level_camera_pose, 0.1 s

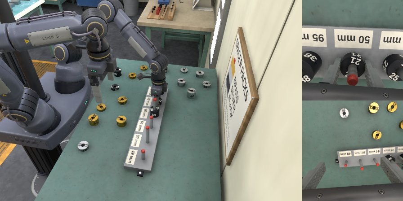R -152 486 600, 0 100 0, 19 0 98, 110. L 38 781 859, 0 100 0, 24 0 97, 44. Base. Camera 1666, 0 67 74, 100 -1 0
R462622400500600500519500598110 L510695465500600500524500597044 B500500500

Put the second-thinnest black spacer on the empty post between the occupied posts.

L510695465500600500524500597064
